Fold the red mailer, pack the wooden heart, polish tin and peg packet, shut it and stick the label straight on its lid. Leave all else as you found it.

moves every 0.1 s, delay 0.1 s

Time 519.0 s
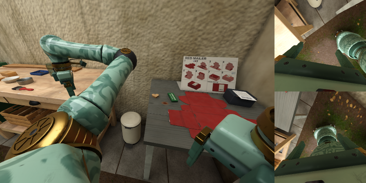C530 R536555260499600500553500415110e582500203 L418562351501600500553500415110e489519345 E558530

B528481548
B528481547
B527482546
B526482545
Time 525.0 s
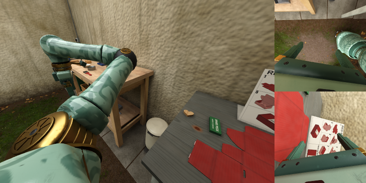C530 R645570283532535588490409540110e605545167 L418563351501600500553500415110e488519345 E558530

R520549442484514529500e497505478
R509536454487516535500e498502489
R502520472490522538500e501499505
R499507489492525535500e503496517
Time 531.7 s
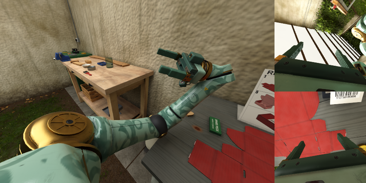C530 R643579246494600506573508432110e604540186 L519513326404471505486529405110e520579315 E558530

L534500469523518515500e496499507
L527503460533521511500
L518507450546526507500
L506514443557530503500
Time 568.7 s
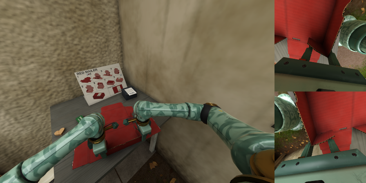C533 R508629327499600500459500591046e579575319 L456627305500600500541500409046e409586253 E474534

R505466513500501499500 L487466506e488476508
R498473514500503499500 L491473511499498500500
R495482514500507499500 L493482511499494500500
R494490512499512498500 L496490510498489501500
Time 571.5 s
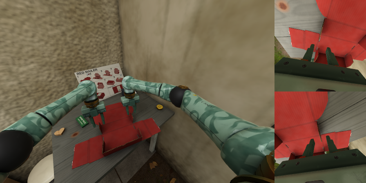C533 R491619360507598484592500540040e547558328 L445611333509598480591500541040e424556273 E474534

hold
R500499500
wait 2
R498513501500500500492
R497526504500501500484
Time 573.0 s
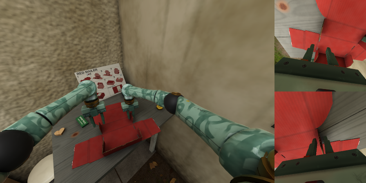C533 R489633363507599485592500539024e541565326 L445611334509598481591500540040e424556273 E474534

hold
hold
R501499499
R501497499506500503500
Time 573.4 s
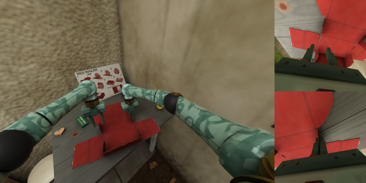C533 R489633363507599484592500539002e541565326 L446611334509598481591500540040e424556273 E474534

R501495498512500505500
R502493496516501507500
R502493495517500508500
R502493494518500508500
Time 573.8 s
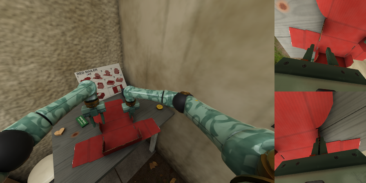C533 R490631362499600502592500539002e551565327 L445611334509598481591500540040e424556273 E474534

R502494494518500508500
R502495494519500508500
R503496494519500509500 L500502500500500500492
R503497494519500508500 L498514502
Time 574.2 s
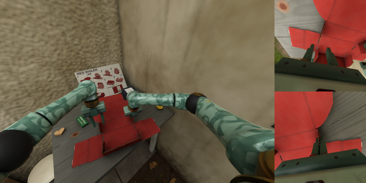C533 R490629360488595528592500539002e565566326 L445611334509598481591500540040e424556273 E474534

R502497494518500508500 L496528504500501500484
R501498496511500505500 L494535504
L495533505
L497521503
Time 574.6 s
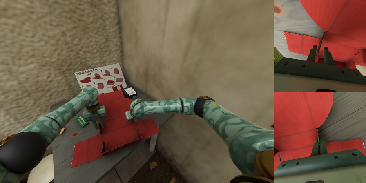C533 R491628358480587545592501539002e573569324 L444623335509598480592500540024e429560274 E474534

hold
hold
hold
hold
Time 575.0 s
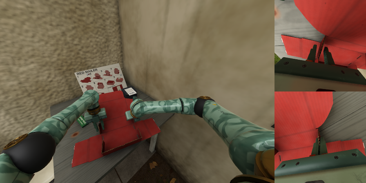C533 R491628358481587545592500539002e573569324 L443626336509598480592500539024e435561275 E474534

L500500500501500500476
hold
hold
hold
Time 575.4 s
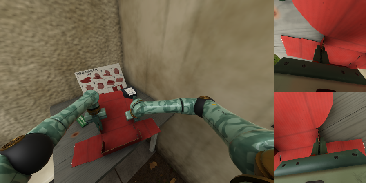C533 R491628358480587545592501539002e573569324 L443626336508598481592500539002e433561275 E474534

R501500500501500500528
hold
hold
hold
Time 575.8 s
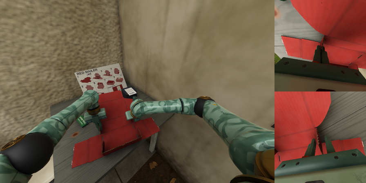C533 R491628358480587546592500539030e574569324 L443626336509598480592500539002e434561275 E474534

R501496498501500501513
R502483495504500502500 L500500501502500501500
R505470489507500503503 L500500500505500502500
R510472478511501504500 L500500498509500504500
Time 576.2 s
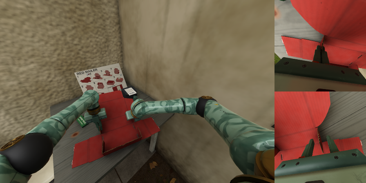C533 R492624356479585549592501539046e575568323 L443626336508598481592500539002e433561274 E474534

R514482467514501505500 L501500496513500505500
R517492460516500506500e521510488 L502500494516500507500
R518496457517500507503e519515486 L502501493517500507500
R519497456517500508500 L503501493518500508500
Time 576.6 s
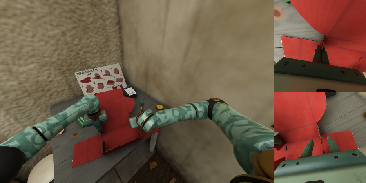C533 R498617343473571565592500539049e583569320 L444626334500600501592500540002e416566268 E474534

R517499459517501508500 L503501493518500508500
R513508470516501507500 L503502493518501508500
R508517481514501506500e502523486 L503503494518501508500
R504515490509500504500 L502504495519500509500
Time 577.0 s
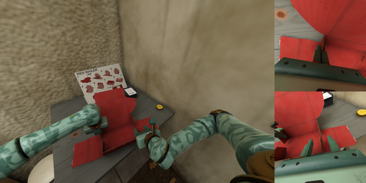C533 R504618329466551579592501539049e589579313 L445627332489596527592499539002e405568262 E474534

L502504494519500509500
L502504494518500509500
L502504495517500508500
L502503497511500505500
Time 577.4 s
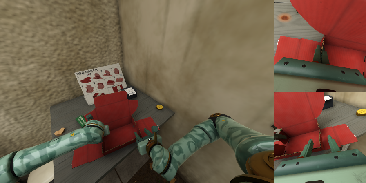C533 R504621327465545582592501539049e589582311 L446628329479583551592500540002e401573256 E474534

hold
L500500500501500501500
hold
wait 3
R496504508
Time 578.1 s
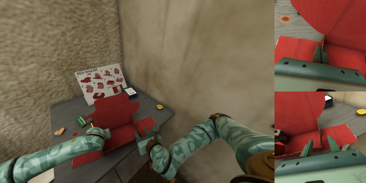C533 R504621327465545582592501539049e589582311 L446629329476579556592500539002e401575255 E474534

R491509517
R489511521500499500500
R490511521500498500497e492493508
R490510520e492493508
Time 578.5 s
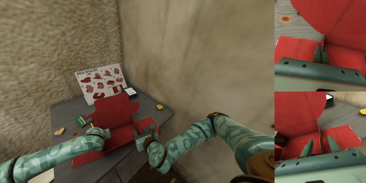C533 R502624333465545582592501539049e587581312 L446629328476579556592500539002e401575255 E474534

R491508519500499500480e492495506
R492504517e494495505
R494500513
R496499508
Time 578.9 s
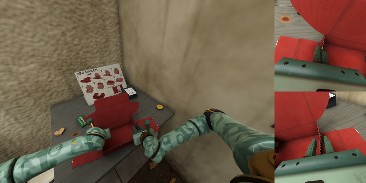C533 R498628341464545582591500541026e584579315 L446629329476579556592500539002e401575255 E474534

hold
hold
R501499500500500500474
hold
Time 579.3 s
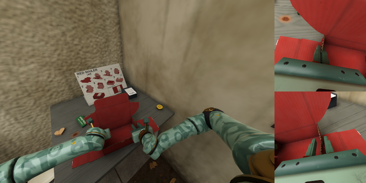C533 R497628343463545581591500541026e583578316 L446629329476579556592500539002e401575255 E474534

hold
hold
L499500500500500500528
hold
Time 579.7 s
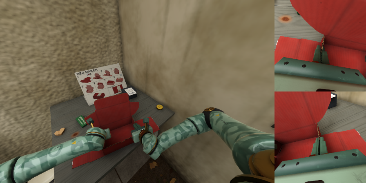C533 R497628343464545581591500541003e583578316 L446629329476579556592500539002e401575255 E474534

hold
R500500499
L501497498501500500505
L503489492
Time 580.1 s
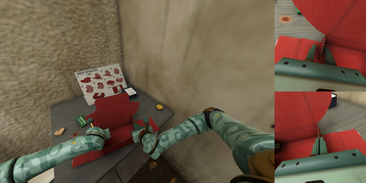C533 R497628343464545581591500541003e583578316 L446629329476579556592500539035e401575255 E474534

L505481486499500500500
L504474481496501497500
L498473477492501494491
L479481479489501491500
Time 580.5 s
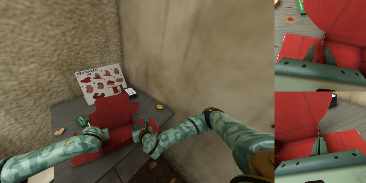C533 R497628343464545581591500541003e583578316 L447621322479581554592498538035e398573254 E474534

L461491484488501491493
L451495487489501491500
L450496488489500491493
L451497488489500491500
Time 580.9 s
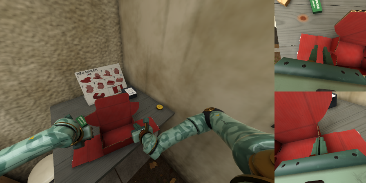C533 R497628343464545581591500541003e583578316 L431617316491591541592493538011e386567244 E474534

L451499488489501491495
L452504489488501490500
L457512489488501490500
L472525491488501490500
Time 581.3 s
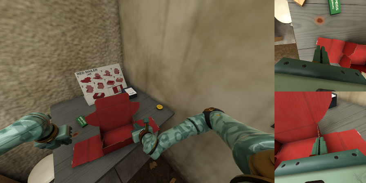C533 R497628343464545581591500541003e583578316 L411618311504597525591486539003e378563233 E474534

L488533494490501492500
L497524498494501495500
L499509499
hold
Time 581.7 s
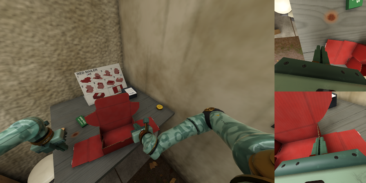C533 R497628343464545581591500541003e583578316 L405628309514598513590482539003e379567232 E474534

hold
hold
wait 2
R500496500 L500506502501500499500
R500491500500500501500 L501512503502501497500
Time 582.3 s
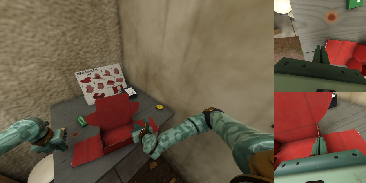C533 R497628343464545581591500541003e583578316 L406628309514598513590482539003e379567232 E474534

R501488500500500502500 L503515503502501497500
R501489500499500502500 L505512503501500498500
R500493500 L509507503
L510502504501500499500
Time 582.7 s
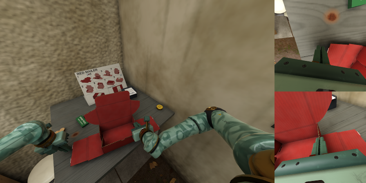C533 R497624343463545581591502541003e585577316 L407634311517597515590478538003e381570232 E474534

L511498504
L510494504502500501500
R500501499 L509489504504500503500
R499502499 L510485504505500504500
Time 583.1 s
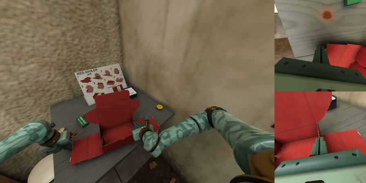C533 R497624343463546581591501541003e585577316 L411634312517597516590478538002e382571234 E474534

R498505499500501501500 L511483504505500506500
R498508499 L513483504505500507500
R498508500500501501500 L515484505505500507500
R498506499 L517485506505500506500
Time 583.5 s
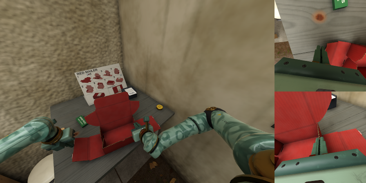C533 R497626343464546581591500541003e584578316 L414627314509597523591482537002e381568234 E474534

R498504499500501501500e496501502 L519488507505500505500
L520489508506500503524
L517489508508501499500
L514489507510503495540
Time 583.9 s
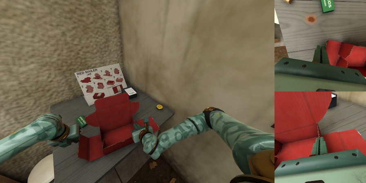C533 R497627343463545581591500541003e583578316 L421621317502595531592486536011e382567238 E474534

L513489506512505492528
L514489508512506490525
L516492510512506489500
L518495513512507487509
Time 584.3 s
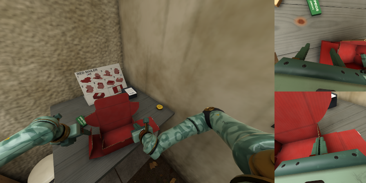C533 R497627343463545581591500541003e583578316 L427617320513588545592472528076e381570234 E474534

L520501514513508487500
L521506514513508487500
L524506514513507490500
L525503514512505495491
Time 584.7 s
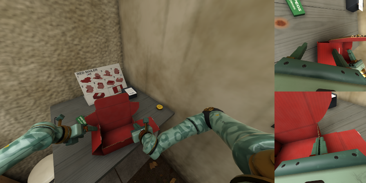C533 R497627343464545582591500541003e583578316 L435617326534575557587452511085e382576230 E474534

L527501512509502501500
L527501510505498506483
L523504506500494511500
L516506502496490514494
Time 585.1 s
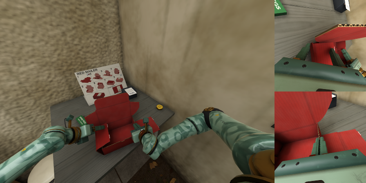C533 R497627343464545582591500540003e583578316 L446618331537567565587451502066e388583233 E474534

L509508499494488516500
L503510497493487517493
L500510496493488516500
L498510495493489515492
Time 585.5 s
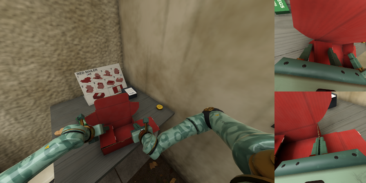C533 R497627343464545582591500541003e583578316 L450621331512576564594470519053e396585242 E474534

L496510496494491513500
L495512495494492512492
L495513496495492511500
L496513496495493510495
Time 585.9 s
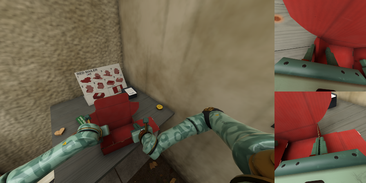C533 R497627343464545582591500541003e583578316 L449625330489581557594489533038e403586248 E474534

L496512497496495508500
L496511497497496505493
L496507498499498503500
L496504498499499501490
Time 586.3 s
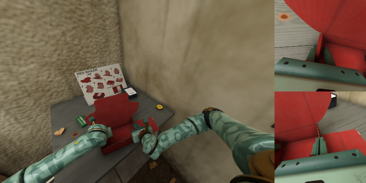C533 R497627343464545582591500540003e583578316 L448629329476582552591501541027e408588251 E474534

L496503498499500501490
L495501499498499502490
L494500498498499502490
L493500498498499503490
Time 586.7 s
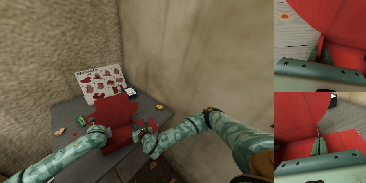C533 R497627343464545582591500541003e583578316 L448629328476582553591500541019e407588250 E474534

L495499499498499503493
L497498500499499502495
L498499500499499502495
hold
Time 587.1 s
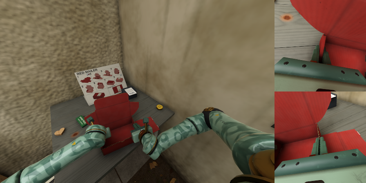C533 R496627343464545582591500541003e583578316 L446628328476582552591501541009e406588250 E474534

L498500500499499501500
hold
L498501500499499501508
L498503499
